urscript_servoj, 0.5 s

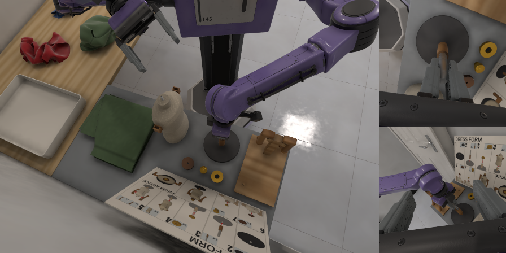R joints 151 92 69 144 81 57 30, 416 -170 1183, 73 58 -36, 49 -81 -32, 94. L joints 104 12 74 82 77 94 116, 511 -15 897, 0 0 -100, 98 -22 0, 15. Torso joints 685. Base. Camera 757 -38 1559, -38 -12 -92, -3 99 -12
servoj([2.6318, 1.6030, 1.1974, 2.5104, 1.4212, 0.9940, 0.5272]) # right
rq_move(0) # right
servoj([1.8115, 0.2059, 1.2888, 1.4306, 1.3430, 1.6483, 2.0222]) # left
rq_move(213) # left
set_torso([0.685])
set_base([0.000, 0.000, 0.0000])

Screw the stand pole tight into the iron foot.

servoj([2.6328, 1.6029, 1.1984, 2.5115, 1.4211, 0.9951, 0.5283]) # right
servoj([1.8448, 0.1972, 1.2482, 1.4327, 1.4018, 1.6116, 0.8847]) # left
rq_move(254) # left
set_base([0.000, 0.000, -0.0001])
